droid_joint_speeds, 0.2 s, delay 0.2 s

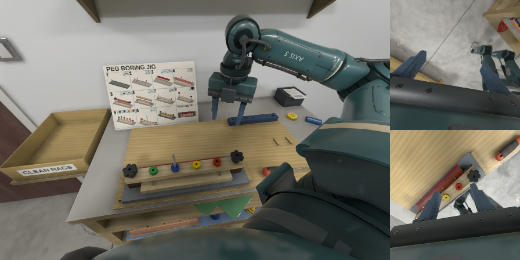R joints 98 80 -77 127 -77 106 -75, 329 -331 235, 2 -1 -100, -84 -55 -1, 60. L joints 48 113 -32 108 111 -101 4, 271 513 289, 0 0 -100, 0 -100 0, 110. Torso joints 427. Base. Head -36 42. Camera 97 -49 502, 60 -44 -67, -59 -81 0

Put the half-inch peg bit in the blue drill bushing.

[0.00, 0.06, 0.01, 0.00, 0.00, 0.02, -0.06, 0.46, 0.01, 0.01, 0.00, 0.00, 0.00, 0.00, 0.00, 0.00, 0.000, 0.000, 0.000, 0.00, 0.00, 0.00]
